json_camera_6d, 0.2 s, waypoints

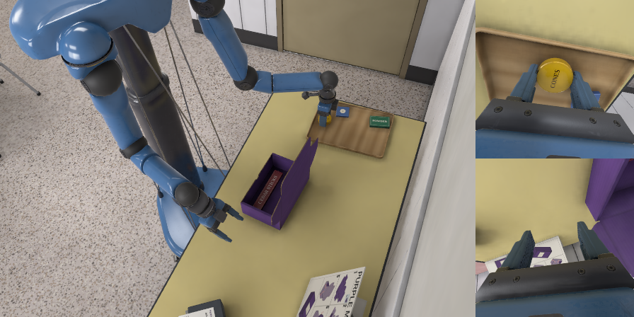R -16 236 1429, 64 56 52, 47 -82 31, 72. L 374 -172 1803, 11 57 81, 40 -77 49, 55. Base. Camera 2189, -11 -58 -81
{"right": {"position": [-0.016, 0.236, 1.429], "rotation": [-0.607, -0.049, 0.793, 0.473, -0.824, 0.311], "gripper": 0.072}, "left": {"position": [0.374, -0.172, 1.803], "rotation": [-0.911, -0.268, 0.314, 0.397, -0.774, 0.493], "gripper": 0.055}, "base": [0.000, 0.000, 0.000]}

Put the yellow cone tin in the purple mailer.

{"right": {"position": [-0.016, 0.237, 1.428], "rotation": [-0.607, -0.049, 0.793, 0.473, -0.824, 0.311], "gripper": 0.072}, "left": {"position": [0.362, -0.173, 1.768], "rotation": [-0.905, -0.288, 0.313, 0.414, -0.766, 0.492], "gripper": 0.052}, "base": [0.000, 0.000, 0.000]}
